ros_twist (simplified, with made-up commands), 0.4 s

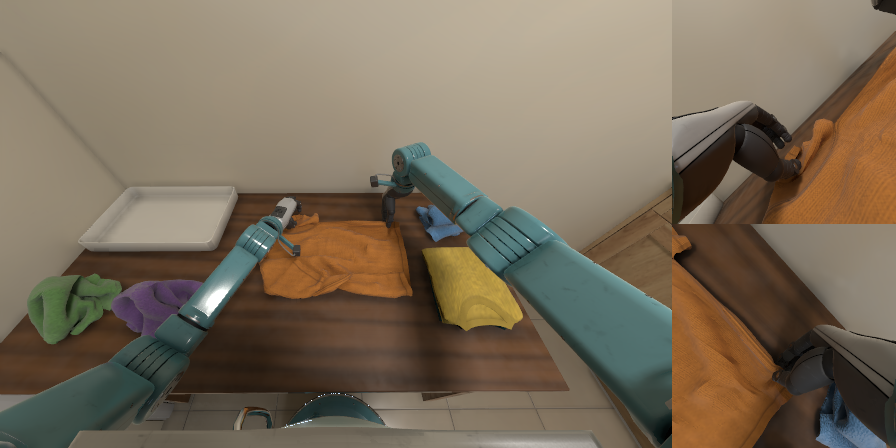R 603 -162 837, -50 0 -87, 87 0 -50, 0, tips 17 44 122, 22 57 125, 4 53 124. L 643 129 829, 54 -11 -84, -82 18 -55, 30, tips 15 -24 124, 21 -69 126, 4 -69 125. Base. Head 0 49. Camera 149 0 1353, 66 0 -75, 0 -100 0

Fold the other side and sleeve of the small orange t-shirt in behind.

right_twist: {linear: {x: 0.000, y: 0.000, z: 0.000}, angular: {x: 0.00, y: 0.00, z: 0.00}}
right_gripper: {position: 0.000}
right_thumb: {thumb_x: 0.000, thumb_y: 0.000, thumb_z: 0.000}
right_index: {index_x: 0.000, index_y: 0.000, index_z: 0.000}
right_middle: {middle_x: 0.000, middle_y: 0.000, middle_z: 0.000}
left_twist: {linear: {x: -0.046, y: 0.008, z: 0.068}, angular: {x: 0.01, y: 0.10, z: -0.06}}
left_gripper: {position: 0.030}
left_thumb: {thumb_x: 0.000, thumb_y: -0.003, thumb_z: 0.001}
left_index: {index_x: 0.000, index_y: 0.000, index_z: 0.000}
left_middle: {middle_x: 0.000, middle_y: 0.000, middle_z: 0.000}
cmd_vel: {linear: {x: 0.000, y: 0.000}, angular: {z: 0.000}}
head: {pan: 0.00, tilt: 0.00}
